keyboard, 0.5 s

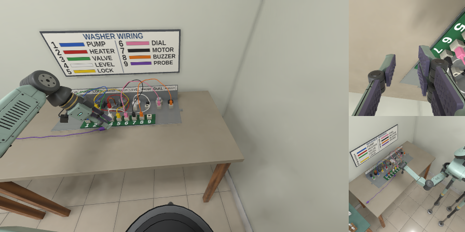R -305 410 413, 42 88 22, -46 0 89, 32. Base. Head -5 42. Camera 555, 0 67 74, 100 0 0

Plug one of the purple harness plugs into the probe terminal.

B -22 86 -0.1
